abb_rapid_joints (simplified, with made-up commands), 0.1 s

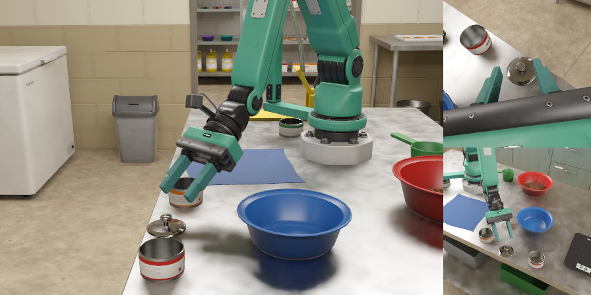R joints -5 30 129 -34 0, 521 43 66, 81 7 -58, 9 -100 0, 50. Camera 1061 731 413, -65 -70 -30, -73 68 -1
MoveAbsJ [-4.8,30.0,128.9,-33.5,-0.2], v10, fine, tool0;
g_MoveTo 49.9;

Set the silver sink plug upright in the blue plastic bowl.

MoveAbsJ [-4.6,35.0,124.3,-32.7,0.1], v200, fine, tool0;
